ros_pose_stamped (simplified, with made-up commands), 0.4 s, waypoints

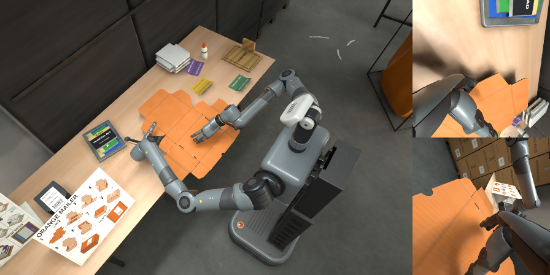R 519 -22 937, 57 0 -82, 11 99 7, 96, tips 17 -13 122, 29 102 125, 6 107 125, -18 108 121. L 739 121 987, 25 -97 0, -18 -5 98, 89, tips 17 6 124, 28 -99 125, 6 -100 125, -17 -99 121. Base. Camera 11 598 2237, 32 -40 -86, -82 -57 -4
right_pose: {position: {x: 0.5194, y: -0.0216, z: 0.9373}, orientation: {x: 0.062, y: 0.952, z: 0.018, w: 0.298}}
right_gripper: {position: 0.0960}
right_thumb: {thumb_x: 0.0170, thumb_y: -0.0133, thumb_z: 0.1217}
right_index: {index_x: 0.0287, index_y: 0.1024, index_z: 0.1247}
right_middle: {middle_x: 0.0056, middle_y: 0.1069, middle_z: 0.1248}
right_ring: {ring_x: -0.0181, ring_y: 0.1077, ring_z: 0.1206}
left_pose: {position: {x: 0.7393, y: 0.1211, z: 0.9871}, orientation: {x: 0.708, y: 0.023, z: 0.156, w: 0.688}}
left_gripper: {position: 0.0887}
left_thumb: {thumb_x: 0.0170, thumb_y: 0.0058, thumb_z: 0.1237}
left_index: {index_x: 0.0284, index_y: -0.0989, index_z: 0.1246}
left_middle: {middle_x: 0.0056, middle_y: -0.0997, middle_z: 0.1248}
left_ring: {ring_x: -0.0173, ring_y: -0.0991, ring_z: 0.1207}
base: {forward: 0.0000, left: 0.0000, turn_left: 0.000}

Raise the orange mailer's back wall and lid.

right_pose: {position: {x: 0.5222, y: -0.0221, z: 0.9093}, orientation: {x: 0.059, y: 0.945, z: 0.016, w: 0.322}}
right_thumb: {thumb_x: 0.0171, thumb_y: -0.0133, thumb_z: 0.1220}
right_index: {index_x: 0.0297, index_y: 0.1073, index_z: 0.1227}
right_middle: {middle_x: 0.0056, middle_y: 0.1068, middle_z: 0.1251}
right_ring: {ring_x: -0.0177, ring_y: 0.1077, ring_z: 0.1206}
left_pose: {position: {x: 0.7089, y: 0.1123, z: 1.0171}, orientation: {x: 0.708, y: -0.087, z: 0.208, w: 0.669}}
left_gripper: {position: 0.0881}
left_thumb: {thumb_x: 0.0171, thumb_y: 0.0058, thumb_z: 0.1237}
left_index: {index_x: 0.0286, index_y: -0.0993, index_z: 0.1249}
left_middle: {middle_x: 0.0056, middle_y: -0.0995, middle_z: 0.1248}
left_ring: {ring_x: -0.0170, ring_y: -0.0998, ring_z: 0.1207}
base: {forward: -0.0001, left: 0.0000, turn_left: 0.000}
